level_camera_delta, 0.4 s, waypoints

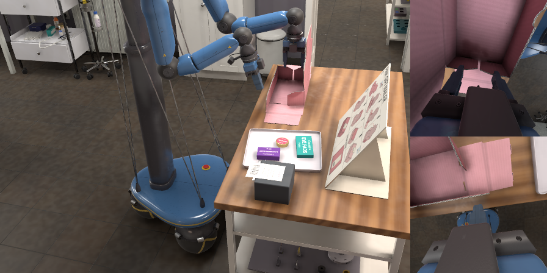R 157 889 1664, 27 96 -8, -28 0 -96, 0. L 334 910 1889, 1 100 0, -96 1 29, 67. Base. Camera 990, -4 56 83, 100 8 0

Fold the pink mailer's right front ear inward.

R475545490499499498501 L497516500500500501501 B500500500
